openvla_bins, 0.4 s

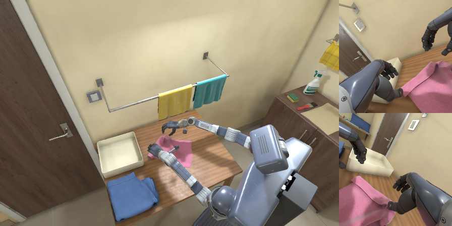R -21 160 1594, -41 67 61, -89 -43 -13, 40, tips 15 19 125, 21 74 125, 4 74 125, -13 75 121, -27 76 109. L -101 276 1481, -19 34 92, 67 73 -12, 40, tips 15 -19 124, 21 -74 125, 4 -74 126, -12 -74 121, -27 -77 109. Base. Camera 2159, 0 -70 -72

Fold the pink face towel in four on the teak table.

166 127 129 127 135 109 106 128 128 128 128 128 128 128 128 128 128 128 128 128 128 128 168 138 118 117 131 116 106 128 128 128 128 128 128 128 128 128 128 128 128 128 128 128 128 128 128
